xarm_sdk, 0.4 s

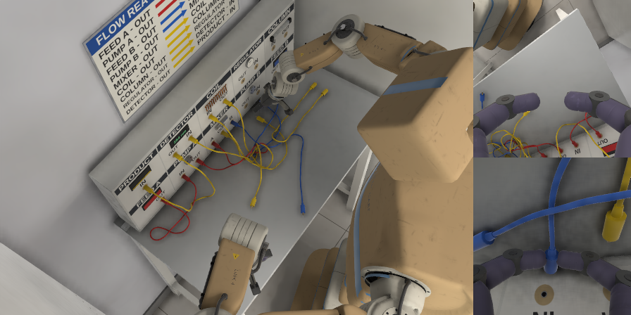R 511 -436 12, 40 -21 -89, 48 88 0, 7, tips 0 -13 129, 0 11 130. L 334 180 231, 9 -11 -99, 77 64 0, 22, tips 0 20 130, 0 -19 131. Base. Camera 134 492 1390, 25 -44 -86, -93 -35 -9
right.set_servo_cartesian([510.9, -435.7, 11.7, 179.7, 26.8, 151.1])
right.set_gripper_position(49)
right.move_thumb(0.0, -12.7, 129.3)
right.move_index(0.0, 11.3, 130.0)
left.set_servo_cartesian([334.0, 179.8, 231.4, 179.8, 8.1, 129.9])
left.set_gripper_position(148)
left.move_thumb(0.0, 19.6, 129.7)
left.move_index(0.0, -19.0, 130.8)
base.move(0.0, 0.0, 0.0)

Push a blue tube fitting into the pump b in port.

right.set_servo_cartesian([497.0, -441.0, 28.6, 179.8, 26.8, 162.6])
right.set_gripper_position(0)
right.move_thumb(0.0, -4.3, 124.2)
right.move_index(0.0, -4.7, 119.9)
left.set_servo_cartesian([333.9, 179.8, 231.4, 179.8, 8.1, 129.9])
left.set_gripper_position(149)
left.move_thumb(0.0, 20.2, 129.9)
left.move_index(0.0, -18.8, 130.7)
